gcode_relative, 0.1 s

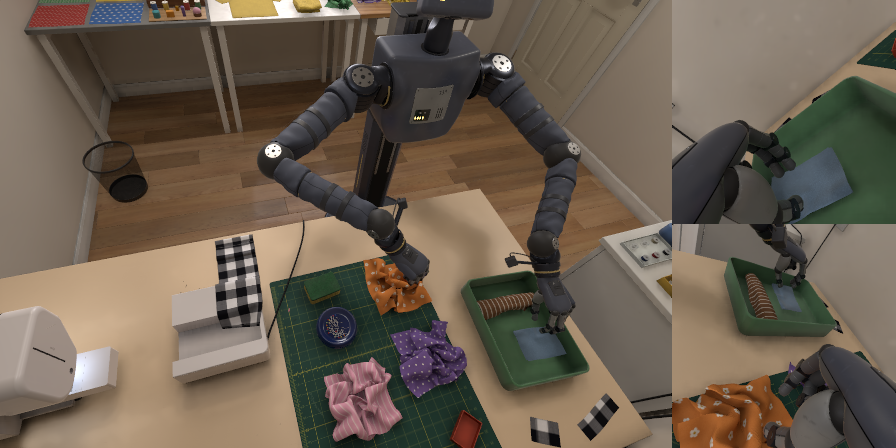R 536 -191 863, -3 12 -99, 73 68 6, 18, tips 15 23 124, 15 70 125, 7 43 74, -10 40 66, -22 40 60. L 754 124 819, 34 -1 -94, -94 8 -34, 26, tips 15 -26 124, 24 -67 125, 6 -68 126, -10 -40 66, -21 -39 60. Base. Camera 874 -573 1677, -54 23 -81, 28 96 8

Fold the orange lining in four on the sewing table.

T1 G91 G1 X0.0 Y0.0 Z0.0 A0.0 B0.0 C0.0 S18.2
T2 G91 G1 X-2.6 Y0.2 Z5.6 A-0.5 B1.1 C0.1 S25.9
